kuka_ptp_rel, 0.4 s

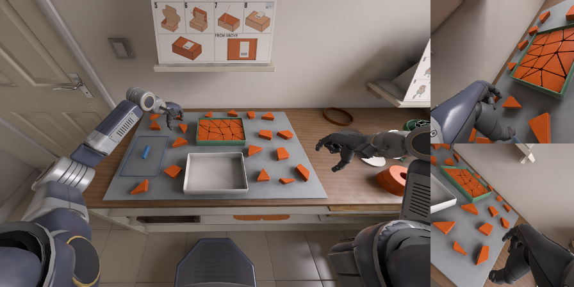R joints 86 53 -47 116 67 -102 -4, 384 -380 174, 0 0 -100, 99 17 0, 47, tips 15 4 125, 15 89 126, 6 44 74, -10 40 66, -22 39 60. L joints 38 69 -67 75 58 -65 0, 642 186 104, 7 4 -100, -89 46 -4, 45, tips 15 -6 124, 15 -88 125, 6 -44 74, -10 -40 66, -22 -39 60. Torso joints 571. Base. Head 0 50. Camera 110 -1 578, 64 0 -77, -1 -100 0

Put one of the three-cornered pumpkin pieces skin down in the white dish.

L: PTP_REL {A1 -4.33, A2 0.91, A3 3.18, A4 -11.56, A5 12.11, A6 2.46, A7 -25.68}
L: GRIP(45.2)
